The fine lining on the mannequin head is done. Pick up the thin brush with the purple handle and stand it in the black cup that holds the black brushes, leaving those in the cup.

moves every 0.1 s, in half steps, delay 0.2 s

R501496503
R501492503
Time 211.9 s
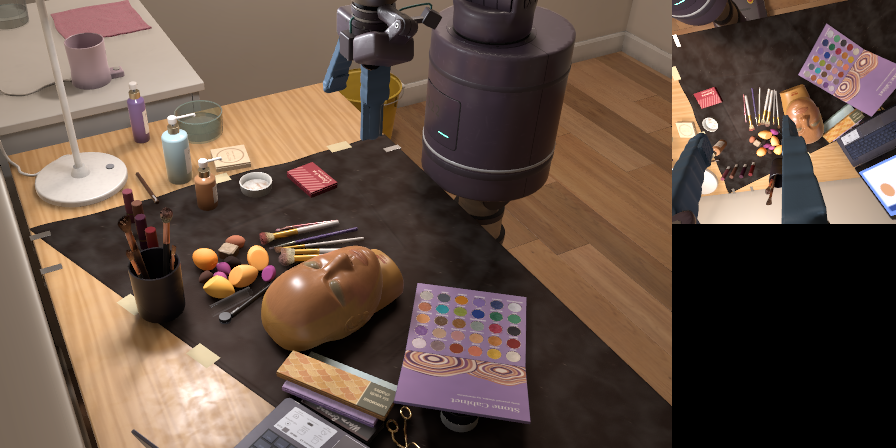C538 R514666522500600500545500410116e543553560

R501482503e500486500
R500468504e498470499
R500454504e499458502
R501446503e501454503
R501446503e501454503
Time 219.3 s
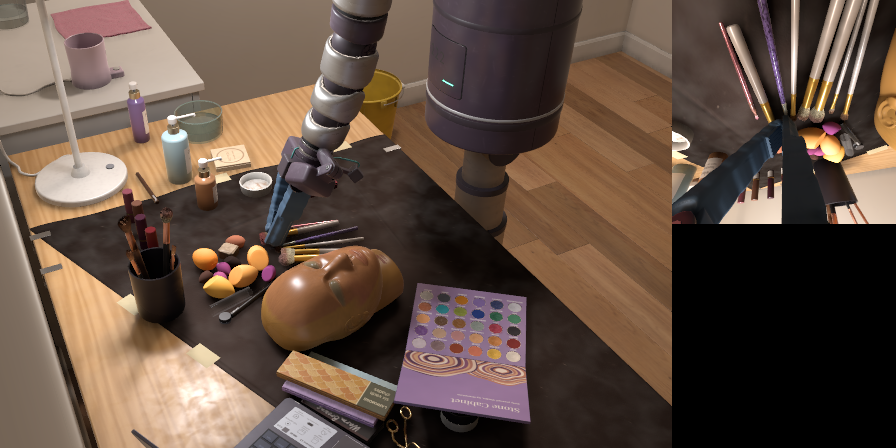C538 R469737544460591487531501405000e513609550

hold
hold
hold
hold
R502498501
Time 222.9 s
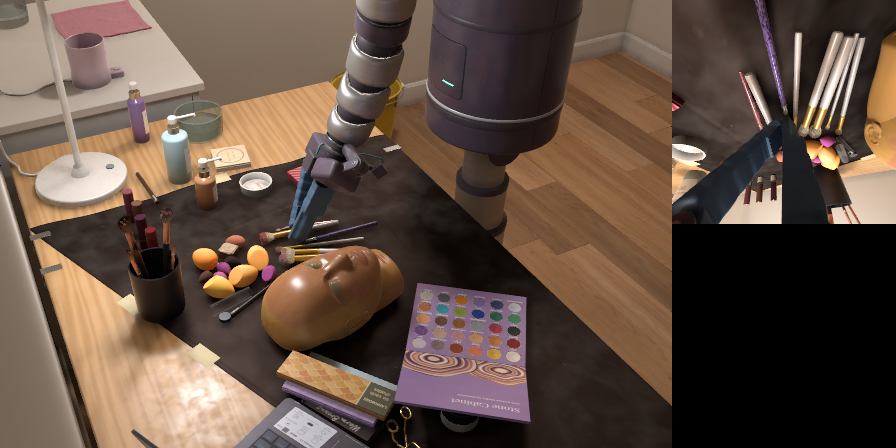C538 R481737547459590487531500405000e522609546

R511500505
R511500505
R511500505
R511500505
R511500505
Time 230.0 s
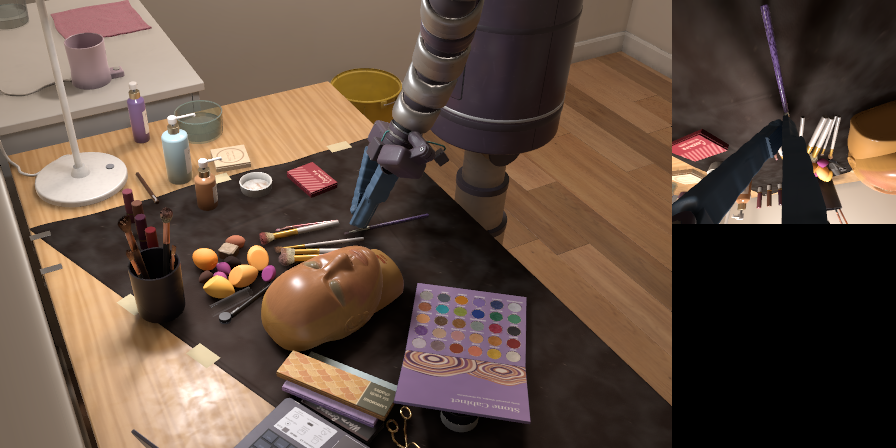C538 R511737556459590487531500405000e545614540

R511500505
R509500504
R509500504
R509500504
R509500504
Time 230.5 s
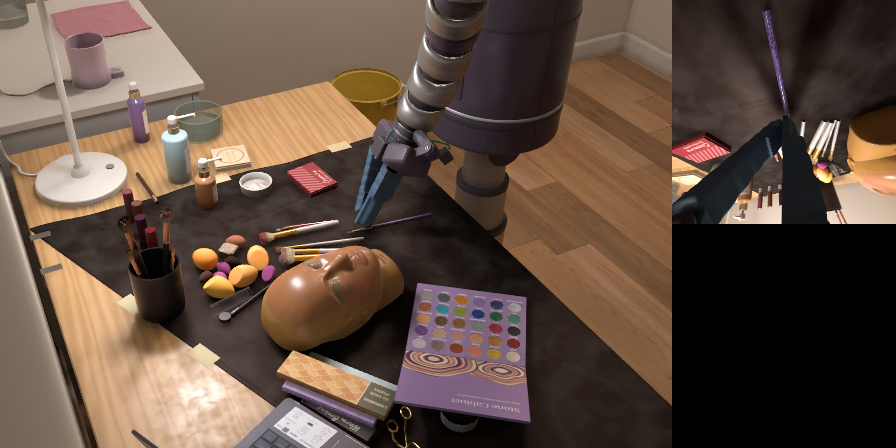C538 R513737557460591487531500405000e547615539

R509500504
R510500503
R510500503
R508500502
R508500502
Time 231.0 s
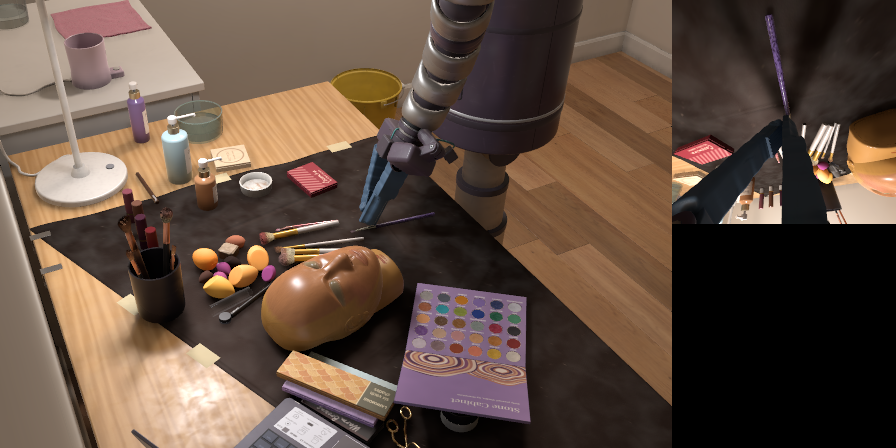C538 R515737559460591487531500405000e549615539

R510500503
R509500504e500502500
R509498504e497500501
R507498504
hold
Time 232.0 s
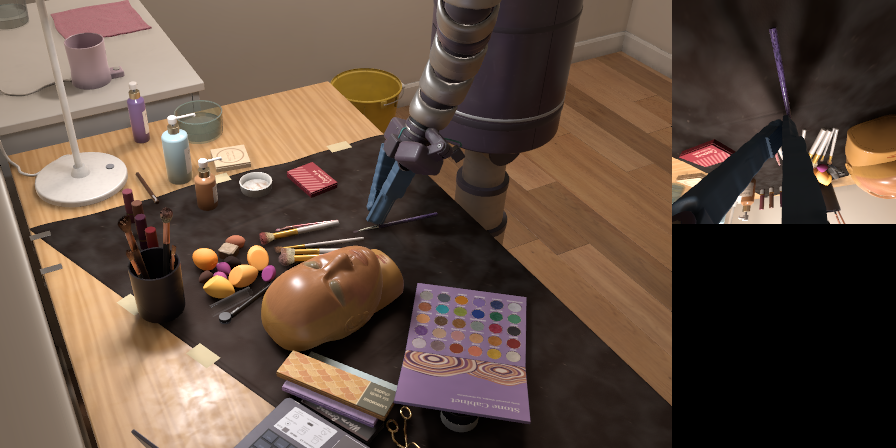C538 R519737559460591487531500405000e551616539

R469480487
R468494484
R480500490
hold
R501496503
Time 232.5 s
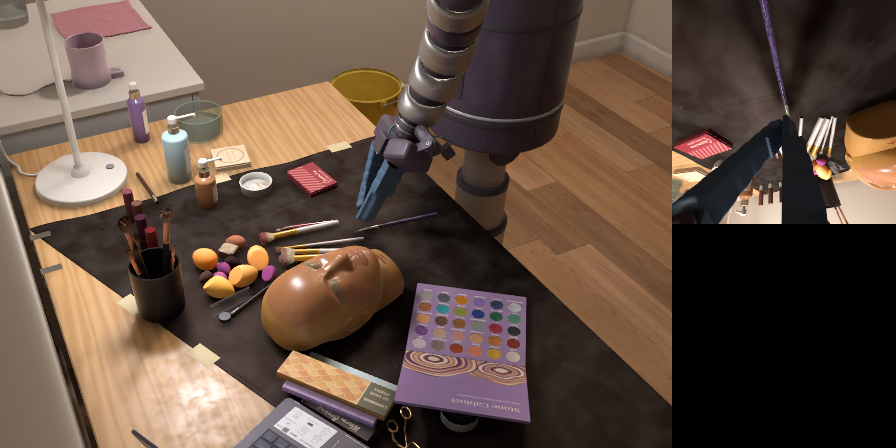C538 R514734557460591487530500405000e547611539

hold
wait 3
R503498504
hold
R501498503
R499498502498502499500
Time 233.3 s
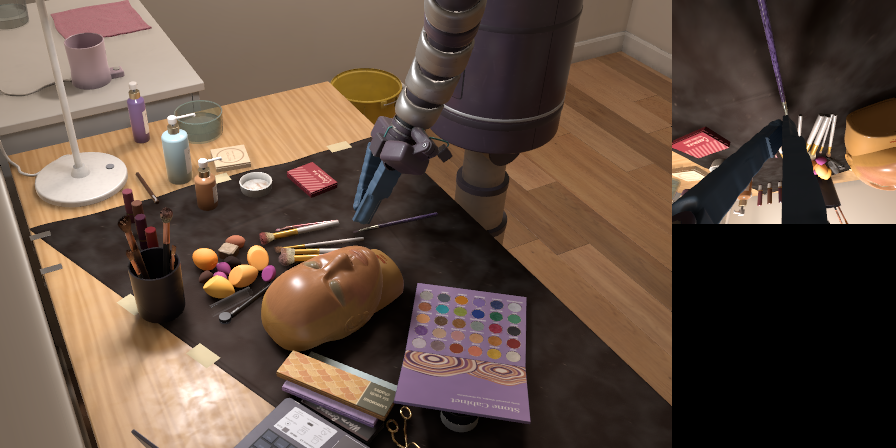C538 R512734556460591487531500405000e546611539

hold
R499498502
R496500500
R492500498
R491502500
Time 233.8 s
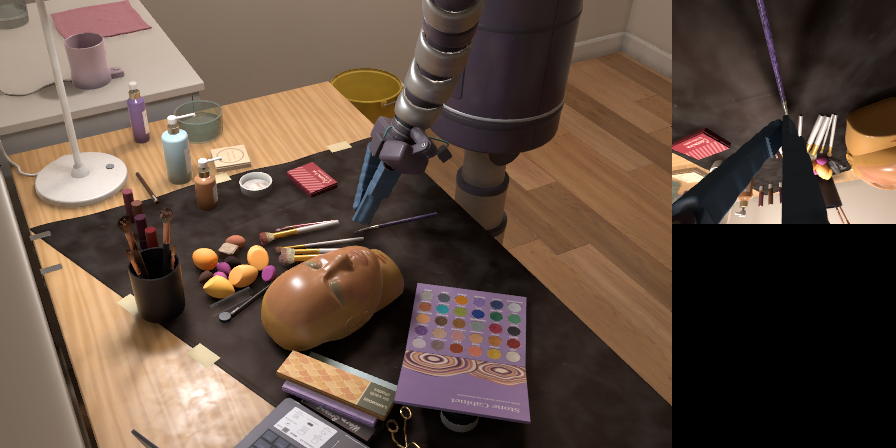C538 R512735556460591487530500405000e545612539

R496504503
R501504503
R502502501
R500502500
R499502502
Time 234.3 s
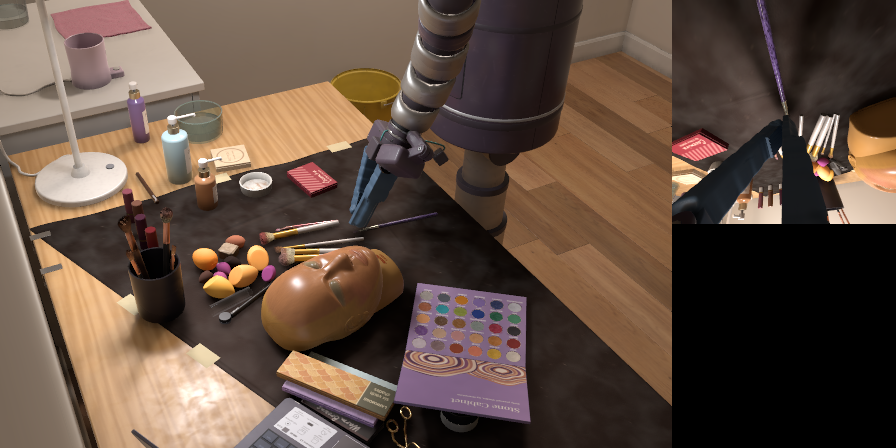C538 R510736556460591487530500404000e544613539

R501502503
R502502501
R501496503
hold
hold
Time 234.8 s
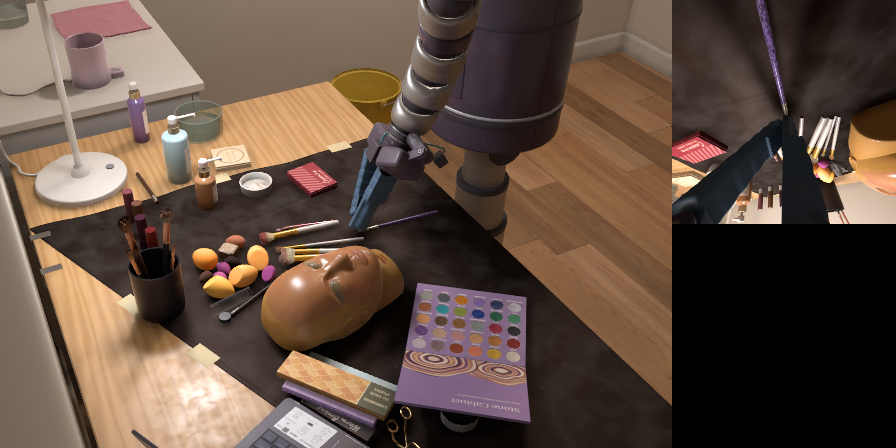C538 R510737556460591487530500404000e544614539

R502498501
hold
hold
hold
hold
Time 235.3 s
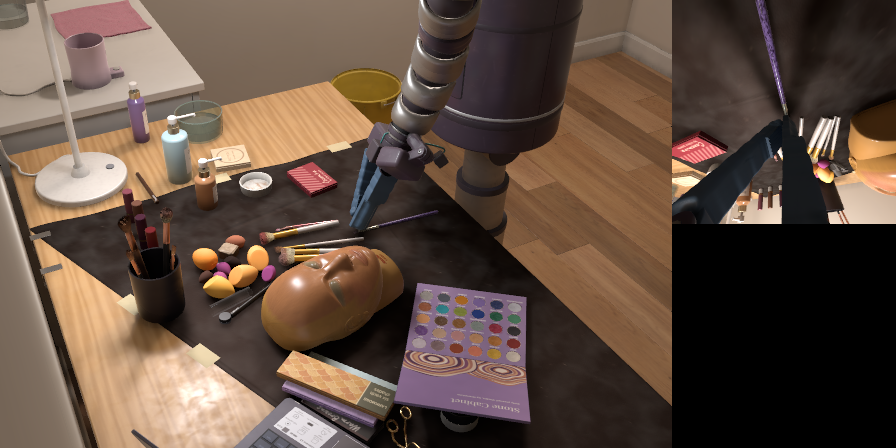C538 R510737556460591487530500405000e544614539

R501498503
R503498504
R507498504
R509498504
R509498504
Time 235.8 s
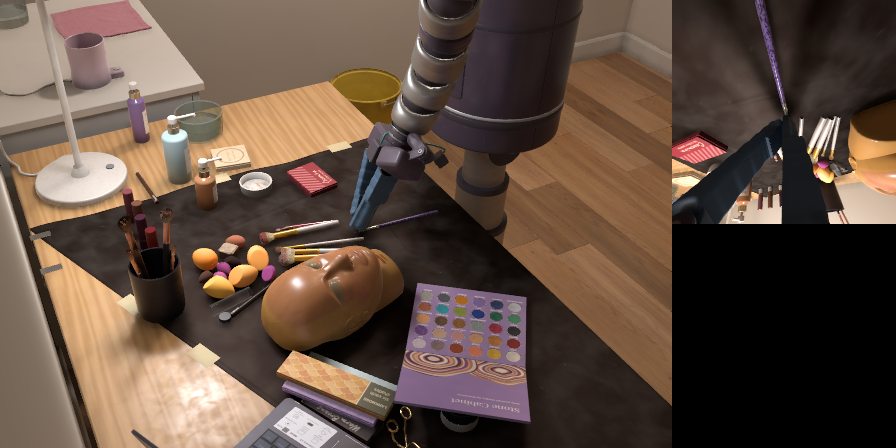C538 R510737556460591487530500405000e544614539

R510498507
R510498507
R511498505
R509498504
R509498504
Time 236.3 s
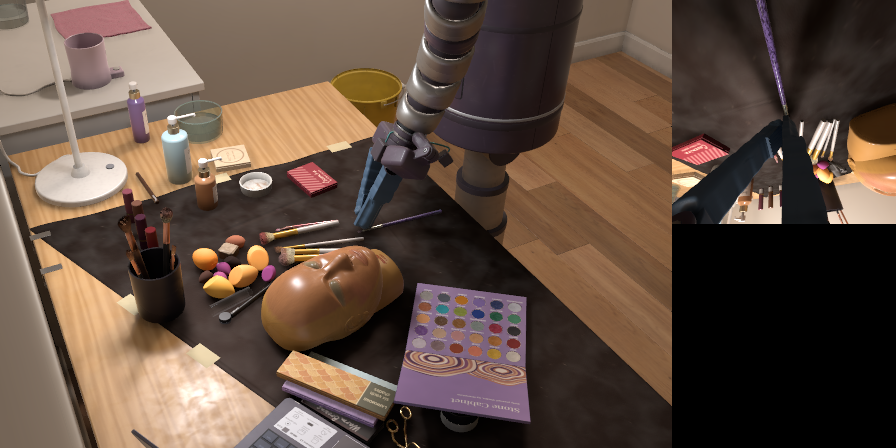C538 R513737556460591487530500405000e547615539

hold
hold
hold
R504498502
R506498501
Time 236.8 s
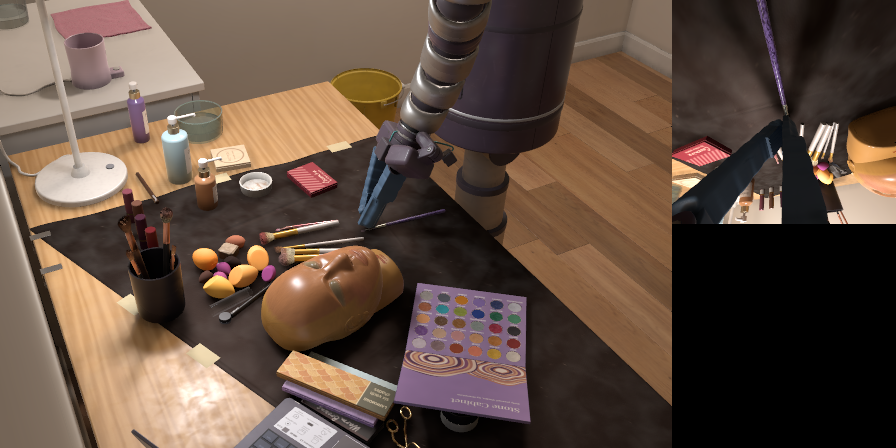C538 R514737557460591487530500405000e548615539

R508498502
R506498501
R507498504
R507498504
hold
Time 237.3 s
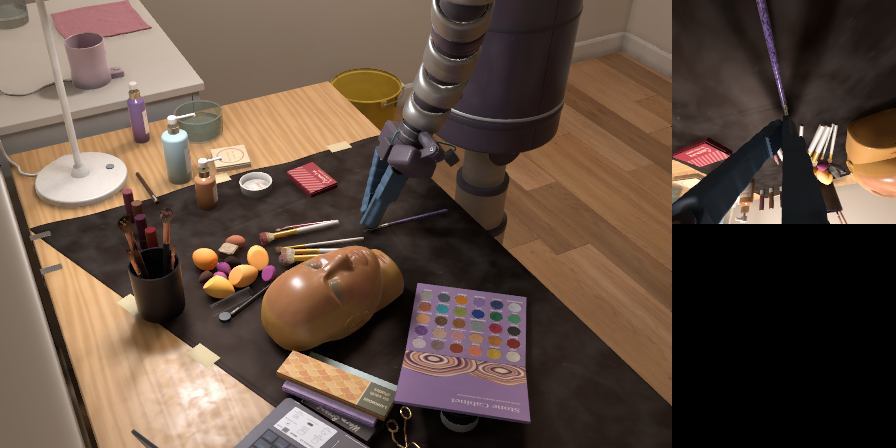C538 R516737557460591487530500404000e549615539

hold
R500498500
hold
hold
hold
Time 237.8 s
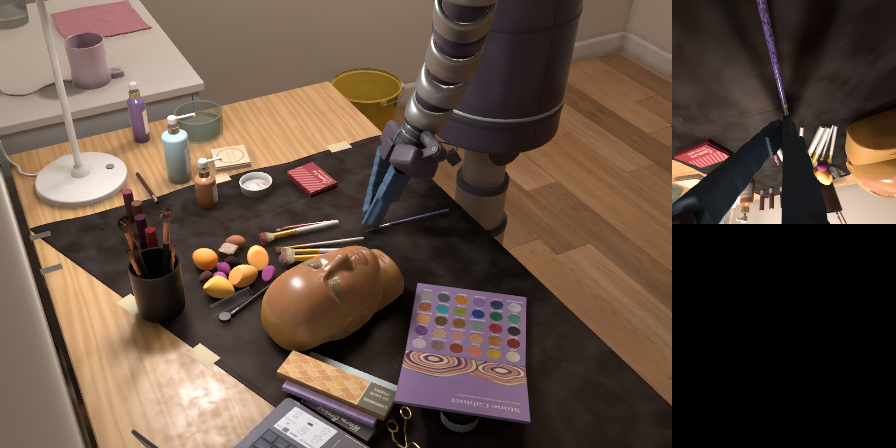C538 R517737557460591487530500405000e550615538

hold
hold
R501486503500512500500
R502476505499530497510
R506482510501556494507
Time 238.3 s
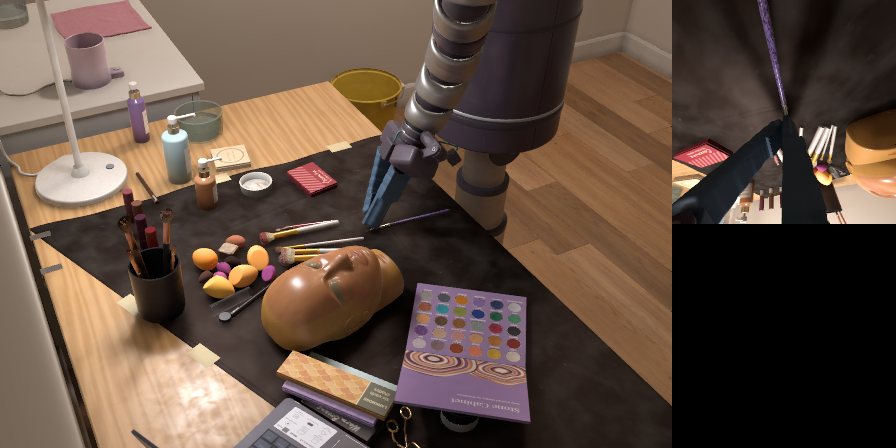C538 R517737557460591487530500405000e550615538

R508494515501580489508
R516500517499596484500
R518498513495598484504
R520498510494584486500
R517498506493568488500
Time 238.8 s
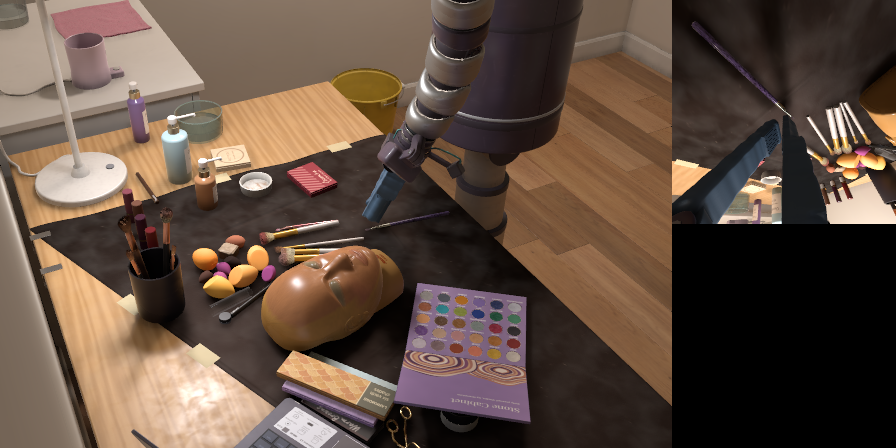C538 R518735559462592506481499402006e547606534

R515498505492562489503
R512498504489572490500
R513498504487590491500
R518498513487610491503
R522498513483620494505
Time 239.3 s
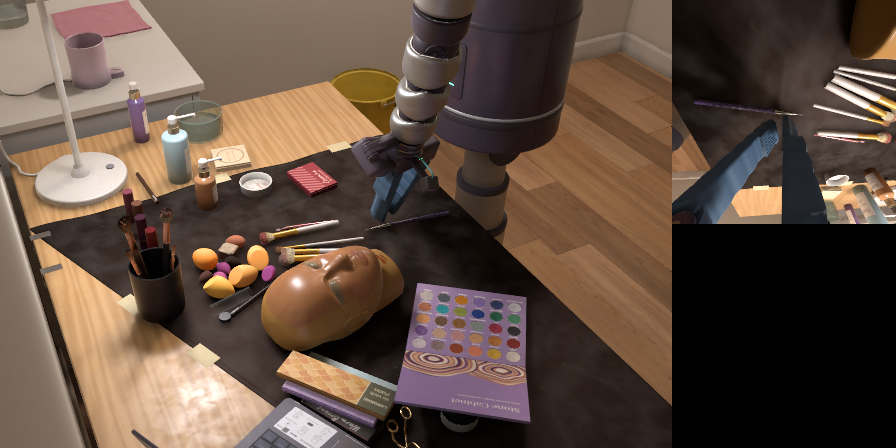C538 R522735560481596521422498438011e539601534

R522498509483616498500
R521498506487600500500
R521500506487594503500
R520500505486598506500e420526666
R519500503486612511505e447544701
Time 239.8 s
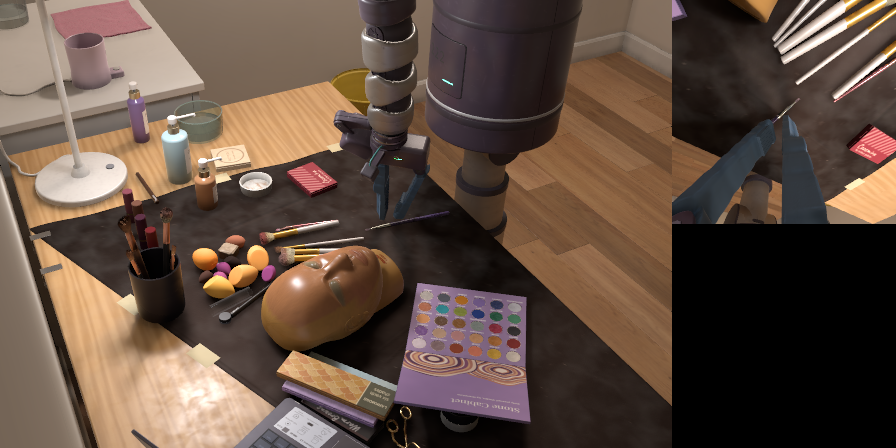C538 R527735561504599513406499534016e517599547

R518502500486628515500e474556697
R521512499488626516500e493556641
R520524492489602513500e510556588
R512526484e514532498
R505514485498508504500e512498421
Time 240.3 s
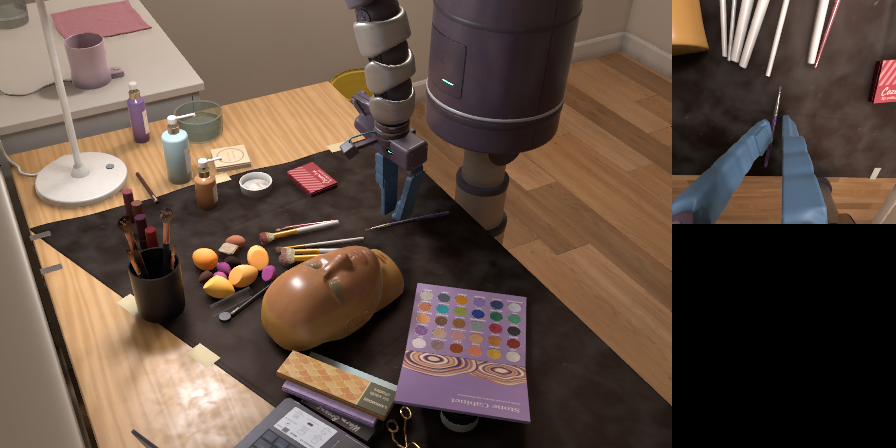C538 R530735562504600503445500584021e506604575

R508502484500488500500e517484399
R507498486500482500500e525484410
R510498485501476498500e532486418
R510496480500468500500e543488427
R513496478500462500500e544490435
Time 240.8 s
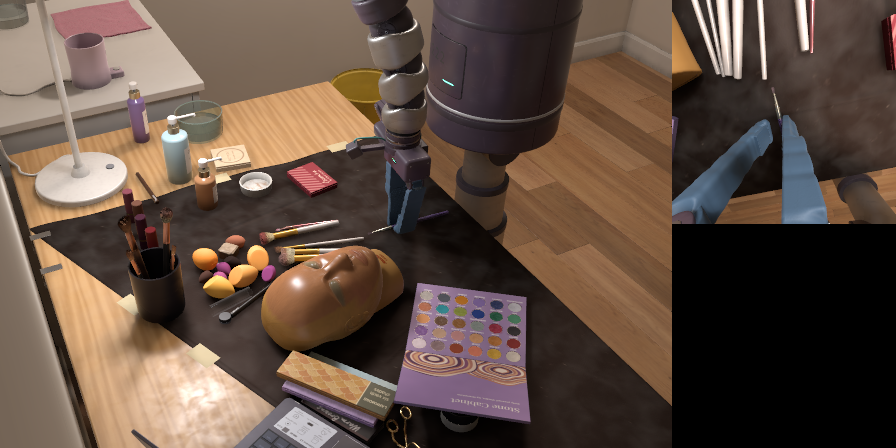C538 R532739558501600499463501593021e511606562

R518496473500456500500e550494440
R523498476500452500500
R529496472500448500500
R534498477500444500500
R535496479498444499500
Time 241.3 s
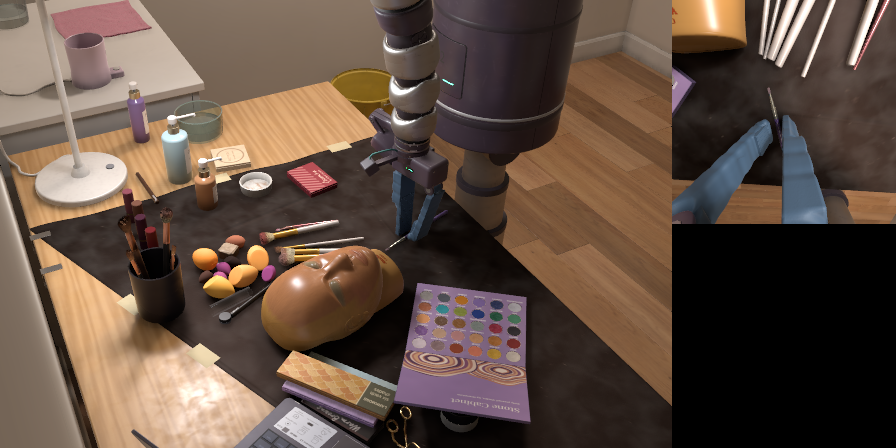C538 R536739551501600500431500572021e523604545

R537496483498442499500
R540498486498444499500
R543498490499444497500
R543496494499444497500
R540496500498446499500
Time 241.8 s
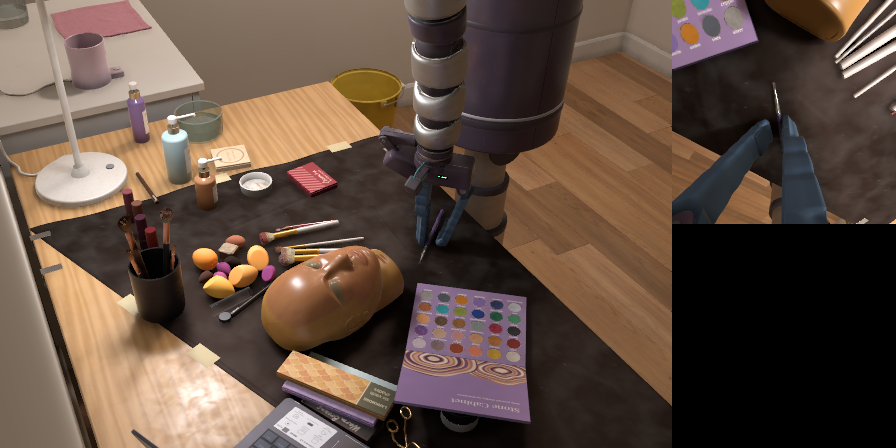C538 R545740546500600501404500526021e537604536

R538498503498448499500
R535498506500454500500
R530496508500460500500e541502489
R525496508500466500500e536502495
R521496508501472498500e529502492
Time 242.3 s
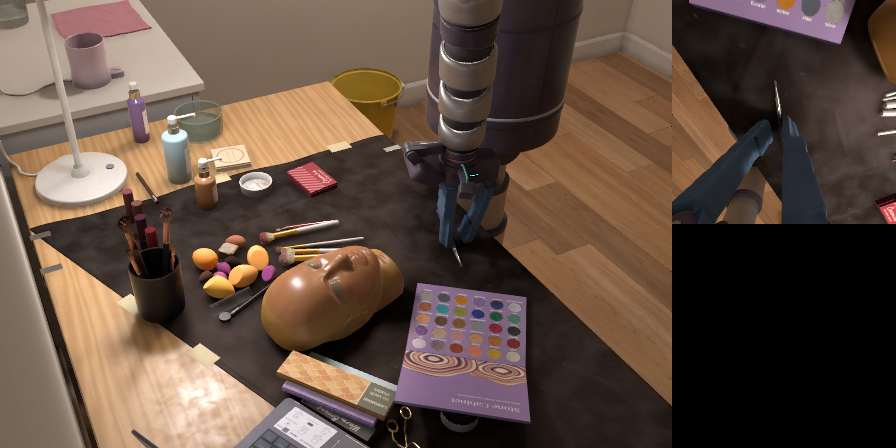C538 R556740545500600501403500477021e551604531

R517498506499476497500e529502496
R512500508498484499500e531506495
R506496505500490500500e527502495
R503498504e521502495
Re515500496
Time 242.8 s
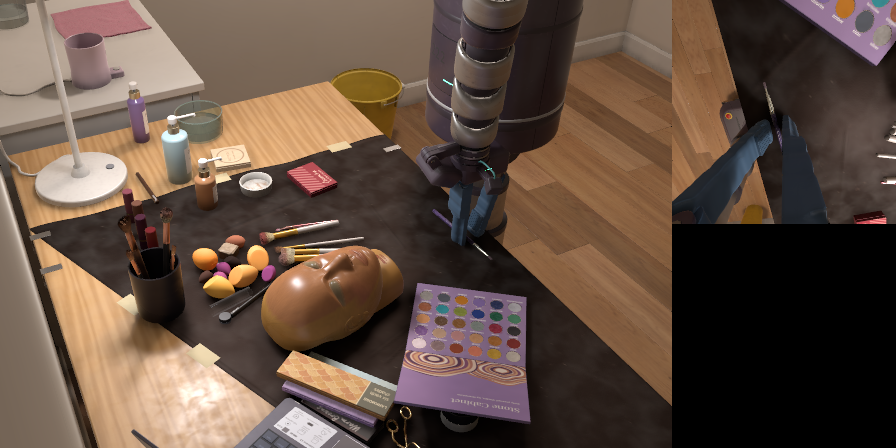C538 R560739547500600501411501454021e560605530

R502498501e516502499
Re517502502
Re521498499
Re522500500
Re516502499
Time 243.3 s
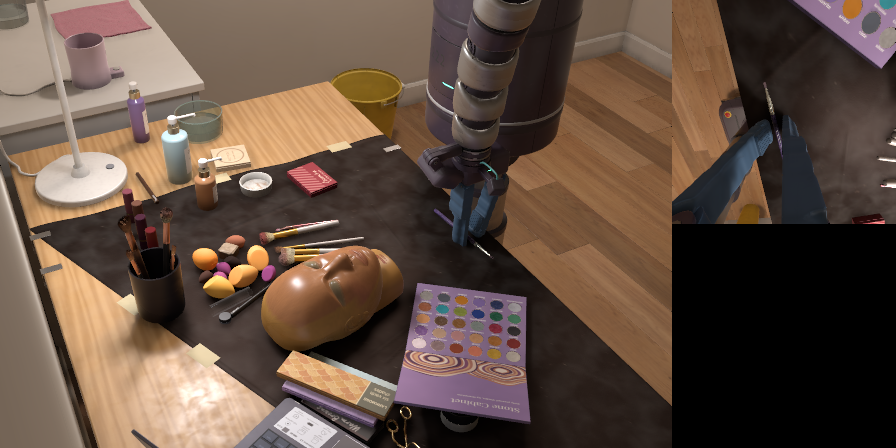C538 R561740547500600501413501451021e565605530

Re506502501
Re502498501
Re503498499
Re500500500
hold
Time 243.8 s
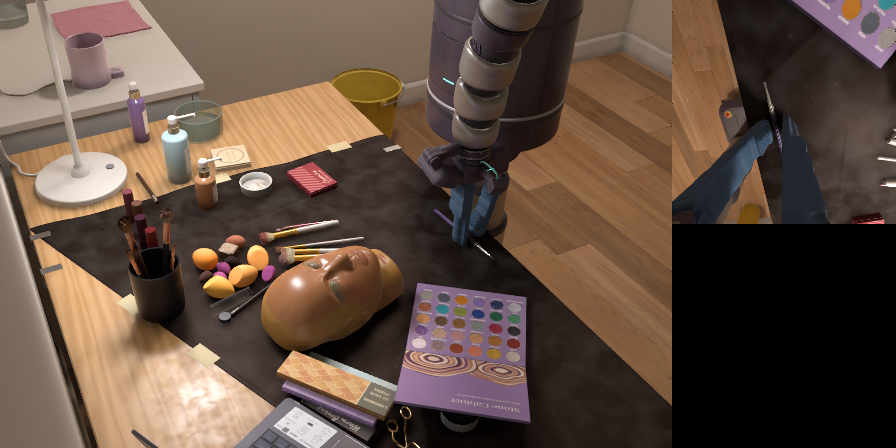C538 R561739547500600501412500452021e568605530

hold
R509498500498498499500
R516496495497496501500e513500497
R515496496499496502500
R513496500500496500500
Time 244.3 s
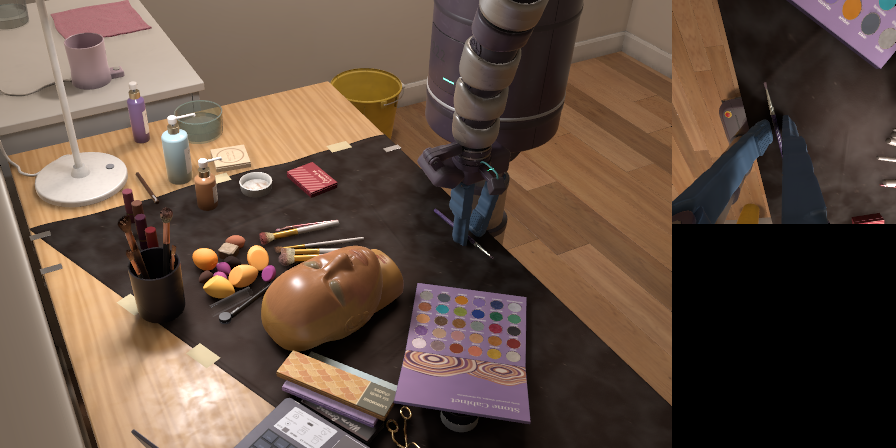C538 R561739547500600500413501451021e568605530

R513496502498492499500
R509498504498490499500e503500499
R508498506500488500500
R507498508500486500500
R507496508500484500500
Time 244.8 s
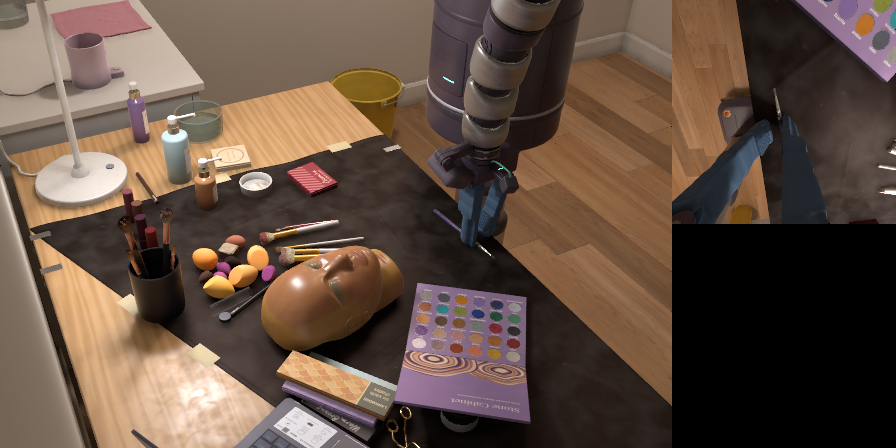C538 R565739546500600499416499446021e572605530

R507496508500482500500
R509498509500480500500
R511498510500478500500
R512496512500474500500
R512496512500474500500e488498496
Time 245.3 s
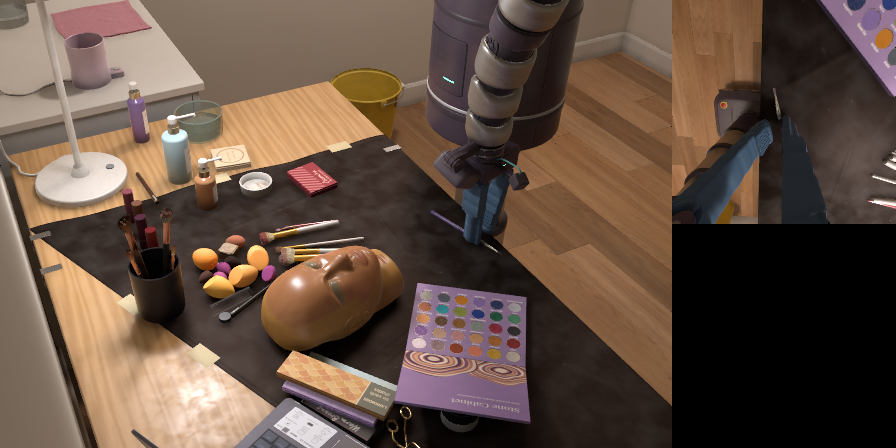C538 R566739548500600500426499433021e576606530

R512498512500472500500
R513498515501470498500
R511498514501470498500
R511498514500472500500
R509498513500474500500
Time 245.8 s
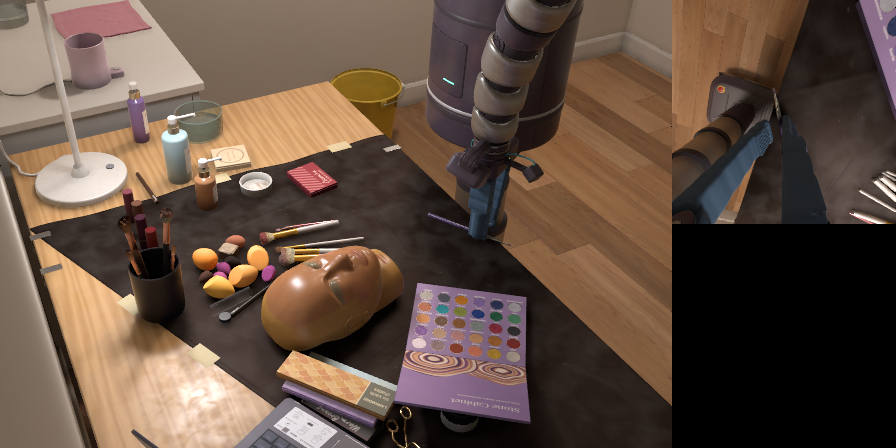C538 R569739550500600500443499418021e579607531

R507496512500478500500
R505496512500480500500
R505498512500482500500e507504504
R504498511500484500500
R505498509500486500500
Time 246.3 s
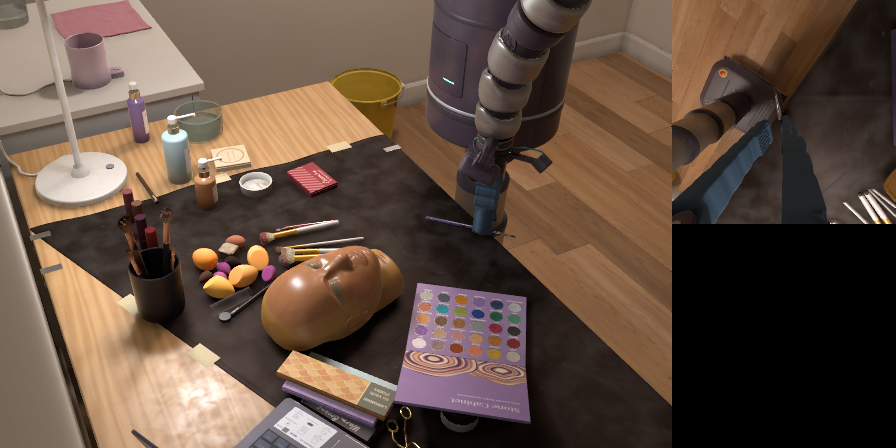C538 R571739554500600500467500406021e586608533

R505498509498488499500
R503496508498492499500
R501498507500494500500
R500498504
R500496504500498500500
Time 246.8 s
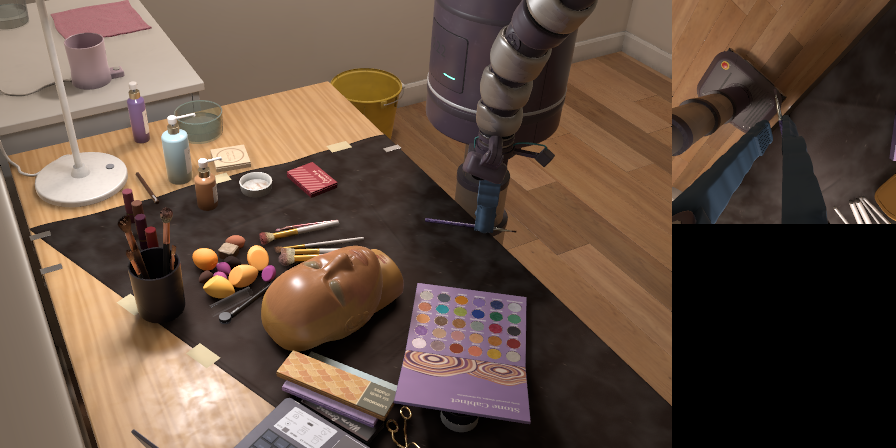C538 R572739555500600499478499402021e588609534

hold
hold
hold
hold
R502488496502500505500
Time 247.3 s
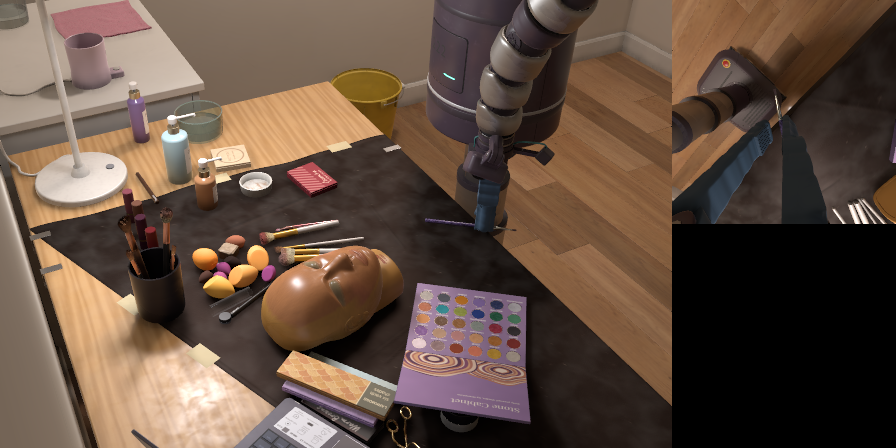C538 R572739556500600499480499402021e589609534

R505480494504500511500
R514484494504498520500
R522492495505498529500
R529498496508498538500
R532500494508498542500
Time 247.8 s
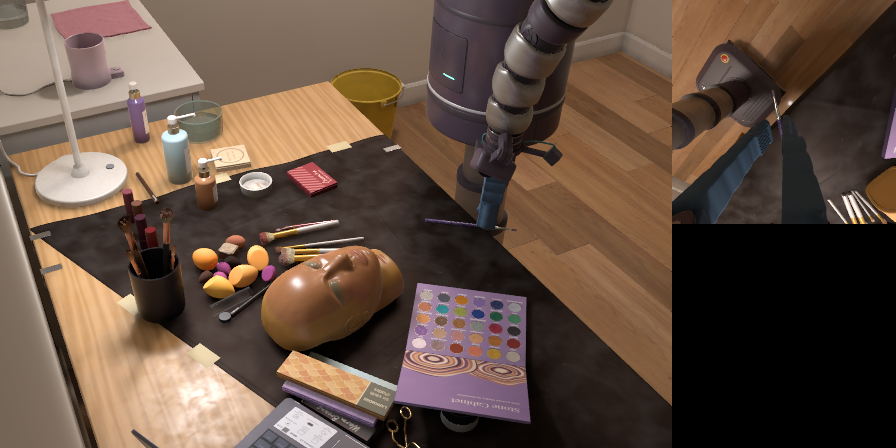C538 R573737555493600501481500402021e598606535

R527504500508498542500
R525510503507498539497
R514518507506498532500e543544544
R506526510505498522500e497544519
R501524507504500515500e472534497
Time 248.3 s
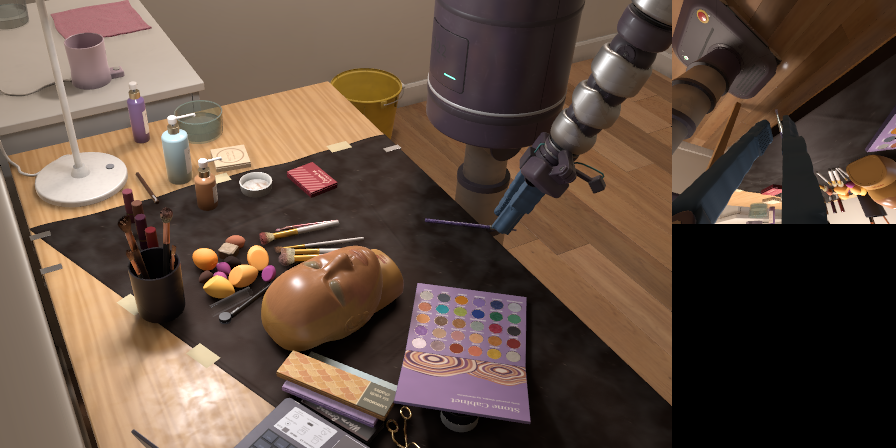C538 R579738553457590509482501402018e633612548

R501514503502500510483e467526490
R499506502
hold
hold
hold
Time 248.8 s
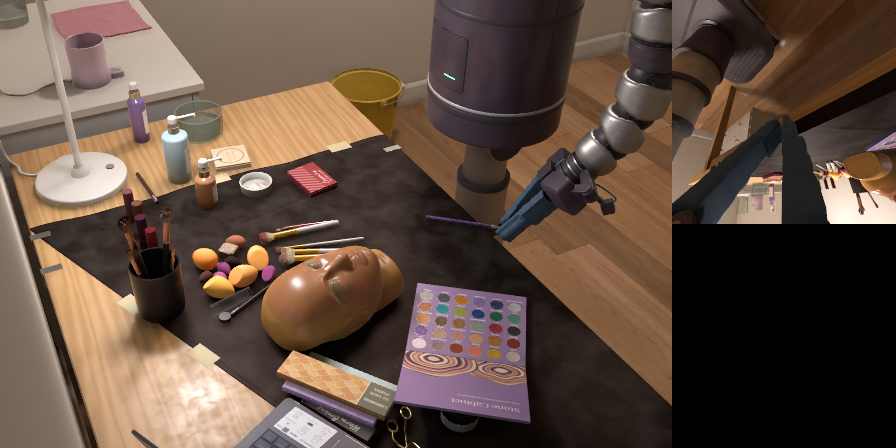C538 R580743554443582510483501401003e630620550

hold
hold
hold
R496498500
hold
hold
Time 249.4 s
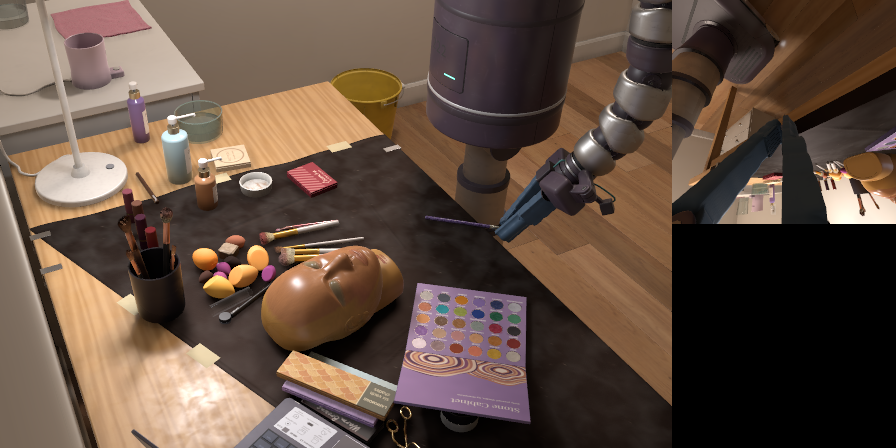C538 R580743554444582511483501401003e630620550

hold
R490480497498500495500e516480504
R481462493498502490500e528458498
R481448488495504491500
R478442489496508496500
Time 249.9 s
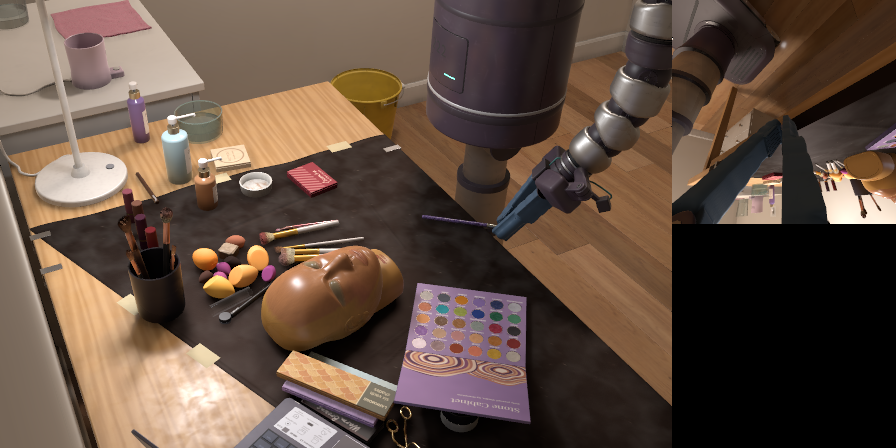C538 R578741553447584510482501402003e630619550

R469424487496514496500
R459406484495518491500
R454394484495520491500
R453392483495522491500
R451390482494524490500
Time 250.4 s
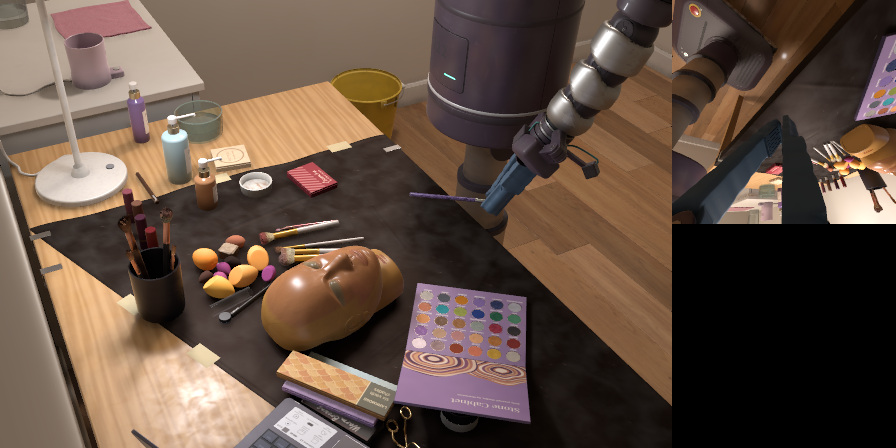C538 R572724551457589512473500404003e626598541

R447392481494524490500
R438398481492528489500
R432402480489532486500
R426408474486536484500
R418416471484540483500
